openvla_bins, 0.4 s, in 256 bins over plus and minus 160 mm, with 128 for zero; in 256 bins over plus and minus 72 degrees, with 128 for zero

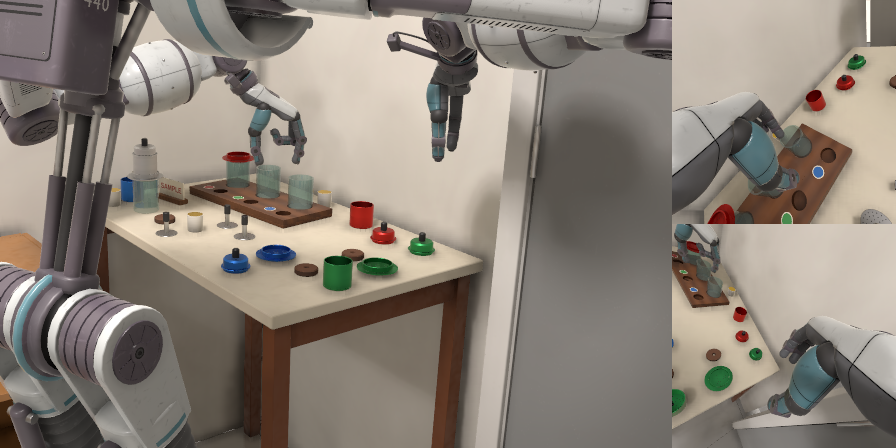R 189 -141 1527, -4 95 30, 25 -28 93, 72, tips 22 12 153, 34 104 155, 10 104 154. L -131 -152 1942, -2 95 30, -96 6 -28, 41, tips 21 -15 153, 22 -100 155, 8 -54 93. Base. Camera 581, 4 -95 -30

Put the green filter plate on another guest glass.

128 128 128 128 128 128 154 128 128 128 128 128 128 128 128 128 168 158 70 128 139 132 88 128 128 128 128 128 128 128 128 128 128 128 128
